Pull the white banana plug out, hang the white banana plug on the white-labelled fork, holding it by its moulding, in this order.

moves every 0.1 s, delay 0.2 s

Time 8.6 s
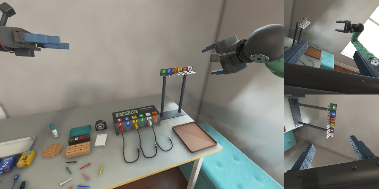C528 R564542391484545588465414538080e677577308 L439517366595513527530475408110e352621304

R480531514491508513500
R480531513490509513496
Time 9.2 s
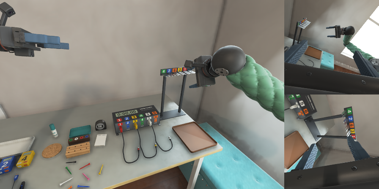C528 R552562400485558580497419558068e661599326 L439517365595513527530475408110e352621304

R481531512491510512500
R481531512491511512495
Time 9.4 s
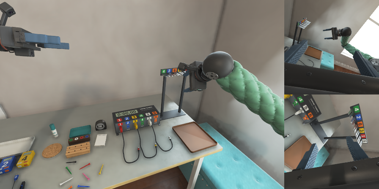C528 R548569403485563577509424564064e655606331 L439517365595513527530475408110e352621304

R481531511490512511500
R481532510490512511496
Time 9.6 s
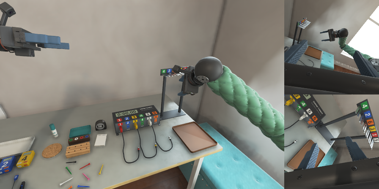C528 R544576406485566573522430568059e650612333 L439517365595513527530475408110e352621304

R481532510491512511500
R482531509491512510496
